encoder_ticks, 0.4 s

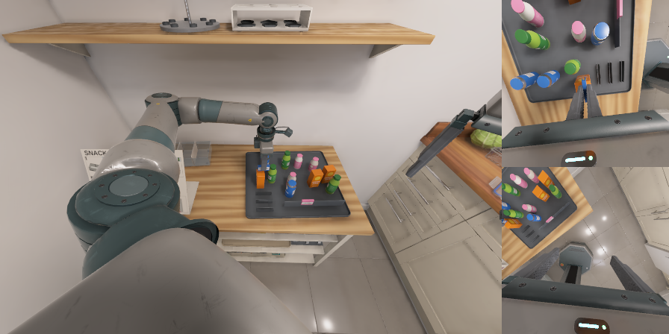R joints 120 28 -97 107 -62 90 -102, 515 -86 456, 0 0 -100, 0 -100 0, 128. L joints 70 65 -79 113 -101 86 5, 524 389 155, 0 0 -100, -68 -74 0, 8. Torso joints 811. Base. Head 45 47. Camera 112 58 716, 48 48 -73, 71 -71 0
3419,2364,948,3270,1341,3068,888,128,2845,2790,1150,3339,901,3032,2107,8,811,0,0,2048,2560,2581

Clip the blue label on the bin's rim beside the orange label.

3419,2365,948,3270,1341,3069,887,128,2808,2951,1156,3339,926,2979,1963,0,811,0,0,2048,2559,2581
